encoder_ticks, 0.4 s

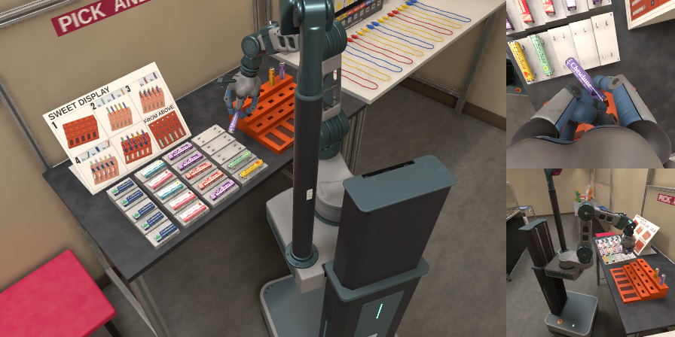R joints 8 -24 -1 121 -23 50 69, 512 163 992, 6 29 -96, 84 -54 -11, 0, tips 0 23 126, 19 0 162, 0 -18 94, -15 0 160. Torso joints 575. Base. Camera -615 424 1875, 68 -18 -71, -31 -95 -6
2137,1772,2034,3424,1782,2612,2836,0,0,23,126,19,0,162,0,-18,94,-15,0,160,575,0,0,2048

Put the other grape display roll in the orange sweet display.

2159,1735,1998,3433,1882,2564,2609,0,0,29,120,3,0,155,0,-23,95,0,0,153,575,0,0,2048
